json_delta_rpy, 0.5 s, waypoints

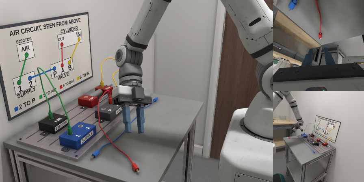R 410 178 108, -34 53 -78, -57 -77 -28, 32. Base. Camera 110 782 495, 41 -84 -37, -90 -43 -1

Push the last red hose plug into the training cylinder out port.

{"arm": {"position": {"x": -16.0, "y": 31.9, "z": -45.1}, "rotation": {"roll": -5.4, "pitch": 18.4, "yaw": -4.4}}, "base": {"forward": 0.1, "left": 0.0, "turn_left": 0.0}}
